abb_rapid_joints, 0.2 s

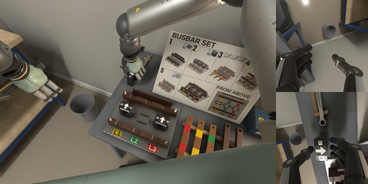R joints 112 8 -128 93 -55 8 -58, 586 -55 61, 20 -4 -98, -61 -78 -10, 43, tips 0 -32 145, 23 30 146, 0 29 147, -23 30 146. L joints 122 59 -111 133 -80 -3 22, 477 279 174, 33 4 -94, 72 63 28, 54, tips 0 37 145, 23 -35 147, 0 -35 147, -23 -35 147. Torso joints 727. Base. Head -9 56. Camera 125 -10 592, 55 -9 -83, -16 -99 0
T_ROB_R: MoveAbsJ [112.3,8.3,-127.9,93.1,-55.3,8.4,-57.8], vmax, fine, tool0;
T_ROB_R: g_MoveTo 43.5;
T_ROB_R: Set_thumb [0.0,-31.8,144.7];
T_ROB_R: Set_index [23.0,30.1,146.4];
T_ROB_R: Set_middle [0.0,29.4,146.7];
T_ROB_R: Set_ring [-23.0,30.3,146.4];
T_ROB_L: MoveAbsJ [121.8,59.1,-111.1,132.8,-80.3,-3.1,21.6], vmax, fine, tool0;
T_ROB_L: g_MoveTo 53.7;
T_ROB_L: Set_thumb [0.0,36.7,145.0];
T_ROB_L: Set_index [23.0,-34.7,146.7];
T_ROB_L: Set_middle [0.0,-34.7,146.7];
T_ROB_L: Set_ring [-23.0,-34.7,146.7];
Set_torso [727.2];
Set_base [0.0,0.0,0.0];
Set_head [-8.9,55.9];

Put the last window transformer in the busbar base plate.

T_ROB_R: g_MoveTo 33.3;
T_ROB_R: Set_thumb [0.0,-26.8,144.7];
T_ROB_R: Set_index [23.0,25.1,146.4];
T_ROB_R: Set_middle [0.0,23.8,146.2];
T_ROB_R: Set_ring [-23.0,25.3,146.4];
T_ROB_L: g_MoveTo 54.4;
T_ROB_L: Set_thumb [0.0,36.6,145.1];
T_ROB_L: Set_index [23.0,-35.1,146.3];
T_ROB_L: Set_middle [0.0,-35.1,146.3];
T_ROB_L: Set_ring [-23.0,-35.1,146.3];
Set_base [-0.2,-0.1,0.0];
Set_head [-8.8,55.9];
